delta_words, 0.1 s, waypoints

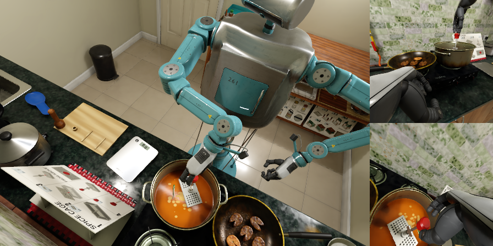R 93 669 275, -1 100 0, -79 -1 -61, 43, tips 14 17 124, 24 75 125, 5 75 125. L 410 806 370, -56 77 31, 48 0 88, 12, tips 18 -28 107, 17 -66 108, 6 -44 74. Base. Camera 1841, 7 80 60, 100 -9 0

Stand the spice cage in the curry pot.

R left 20 up 36 away 50 tipnear 10 ccw 1 tipleft 1 open 2t500499500i500502500m500501500 L left 1 tipaway 0 open 1t500500500i499499501m500500500 B500500500
